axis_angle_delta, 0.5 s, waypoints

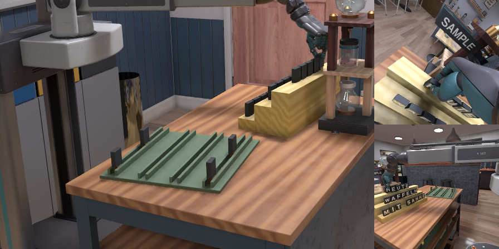R 842 240 187, 1 1 -100, 98 -19 1, 0, tips 15 39 121, 16 61 122, 7 33 70, -8 29 64, -17 31 56. Camera 1322 -1745 664, -42 85 -33, 90 42 -5

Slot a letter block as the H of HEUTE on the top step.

position: 0.0 0.0 -1.2; thumb: 0.2 1.4 -0.6; index: 0.2 -1.2 -0.4; middle: 0.0 0.0 0.0; ring: -0.1 0.1 -0.1; little: 0.0 0.0 0.2
